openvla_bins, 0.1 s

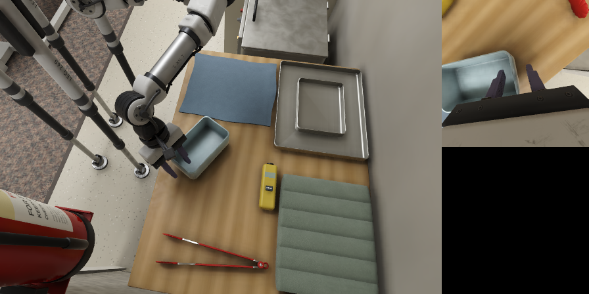R -115 55 709, 32 62 72, -64 70 -32, 44. Camera 717, 0 -41 -91

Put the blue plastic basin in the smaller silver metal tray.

128 128 128 128 128 128 10
